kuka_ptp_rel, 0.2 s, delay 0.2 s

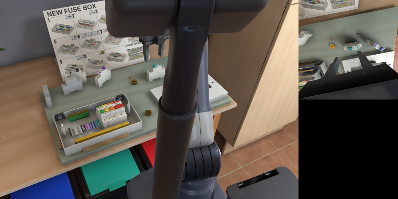R joints 9 36 67 0 77 -21, 566 -78 149, 0 0 -100, 21 -98 0, 59. Torso joints 523. Camera -290 292 806, 66 -28 -70, -36 -93 3

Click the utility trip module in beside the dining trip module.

PTP_REL {A1 0.09, A2 0.43, A3 0.52, A4 -0.05, A5 -1.03, A6 0.10}
